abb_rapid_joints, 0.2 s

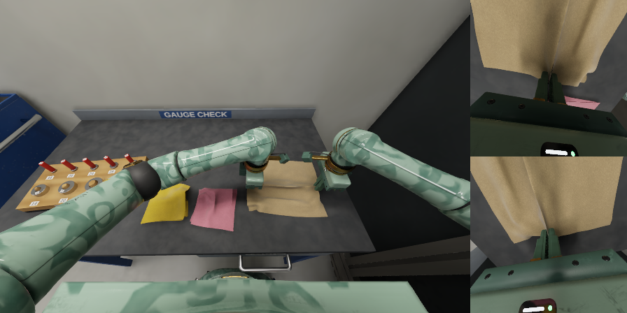R joints 45 57 -51 118 102 -115 2, 402 -287 856, -1 1 -100, 100 -7 -1, 2. L joints 63 1 -74 88 98 -125 28, 412 -59 852, 0 -1 -100, -100 8 0, 6. Torso joints 315. Base. Head 0 52. Camera 150 0 1344, 62 0 -79, 0 -100 0
T_ROB_R: MoveAbsJ [45.3,57.5,-51.4,117.8,102.1,-115.2,2.2], vmax, fine, tool0;
T_ROB_R: g_MoveTo 2.5;
T_ROB_L: MoveAbsJ [63.1,0.7,-74.3,87.6,97.9,-125.5,28.1], vmax, fine, tool0;
T_ROB_L: g_MoveTo 5.9;
Set_torso [315.4];
Set_base [0.0,0.0,0.0];
Set_head [-0.1,51.9];

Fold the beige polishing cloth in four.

T_ROB_R: MoveAbsJ [47.7,58.3,-50.5,119.5,107.1,-119.0,5.3], vmax, fine, tool0;
T_ROB_R: g_MoveTo 1.5;
T_ROB_L: MoveAbsJ [66.9,0.9,-74.6,89.5,103.9,-128.1,32.2], vmax, fine, tool0;
T_ROB_L: g_MoveTo 1.1;
